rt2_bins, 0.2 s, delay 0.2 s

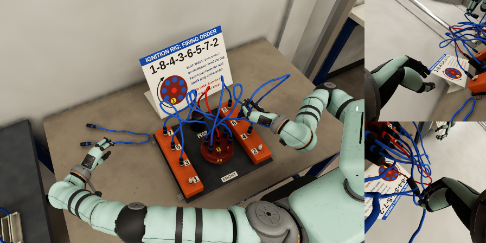R 426 20 320, 93 -32 -19, 34 93 14, 4, tips 14 34 103, 19 51 105, 5 49 104. L 524 513 240, 49 -57 -66, -40 52 -75, 22, tips 13 -22 105, 20 -57 105, 5 -57 105. Base. Camera 4 460 1052, 52 -22 -83, -43 -90 -3

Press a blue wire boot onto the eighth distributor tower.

0 118 150 107 115 122 132 255 128 128 128 128 128 128 128 128 128 128 128 128 128 128 128 185 128 128 128 128 128 128 128 128 128 128 128 128
